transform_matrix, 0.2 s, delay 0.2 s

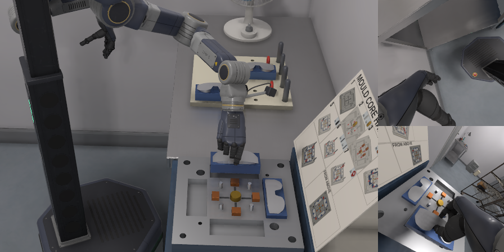R 312 -565 115, 2 4 -100, -42 -91 -4, 7, tips 15 32 124, 15 63 125, 6 45 63, -10 42 56, -22 42 51. L 117 257 63, -67 14 -73, -75 -9 66, 96, tips 15 12 123, 21 -106 124, 4 -106 125, -13 -107 122, -28 -104 102. Base. Camera -243 -1524 1087, 31 72 -62, 92 -39 1
right matrix: 0.908 -0.418 0.018 0.312 -0.418 -0.908 0.039 -0.565 0.000 -0.043 -0.999 0.115; gripper: 0.007; thumb: 0.015 0.032 0.124; index: 0.015 0.063 0.125; middle: 0.006 0.045 0.063; ring: -0.010 0.042 0.056; little: -0.022 0.042 0.051
left matrix: -0.024 -0.745 -0.667 0.117 -0.986 -0.092 0.138 0.257 -0.164 0.661 -0.733 0.063; gripper: 0.096; thumb: 0.015 0.012 0.123; index: 0.021 -0.106 0.124; middle: 0.004 -0.106 0.125; ring: -0.013 -0.107 0.122; little: -0.028 -0.104 0.102
base: 0.000 0.000 0.000

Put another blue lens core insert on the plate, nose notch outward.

right matrix: 0.905 -0.423 0.050 0.307 -0.426 -0.898 0.112 -0.565 -0.003 -0.122 -0.993 0.112; gripper: 0.000; thumb: 0.020 0.070 0.104; index: 0.023 0.026 0.104; ring: -0.011 0.043 0.056; little: -0.021 0.041 0.052
left matrix: -0.023 -0.746 -0.666 0.116 -0.986 -0.092 0.137 0.257 -0.163 0.660 -0.733 0.063
